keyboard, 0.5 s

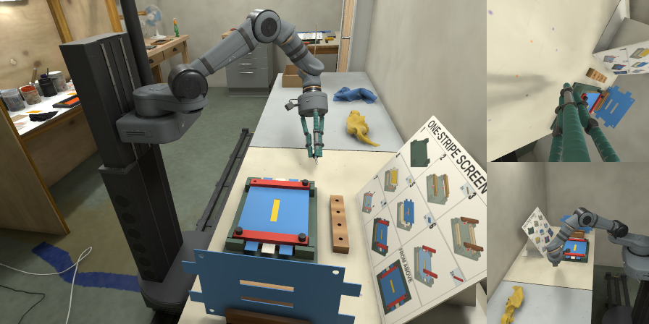R 209 497 849, -2 79 -62, 87 -29 -41, 20. Base. Camera 572, -4 52 85, 100 7 0

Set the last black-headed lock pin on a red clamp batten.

> a85 r14 s36 i36 e11 j4 x11
